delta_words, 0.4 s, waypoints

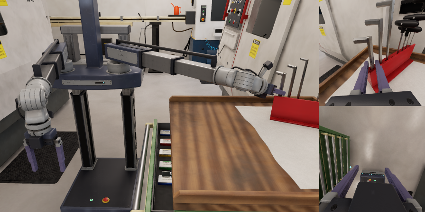R -361 485 621, 0 100 0, -100 0 2, 80. L 489 330 905, 81 34 47, 51 0 -86, 19. Camera 1472, 0 40 92, 100 0 0

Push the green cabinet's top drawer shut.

R right 30 away 18 tipnear 2 ccw 5 tipright 1 close 43 L left 56 up 3 near 1 tipnear 2 ccw 1 tipright 2
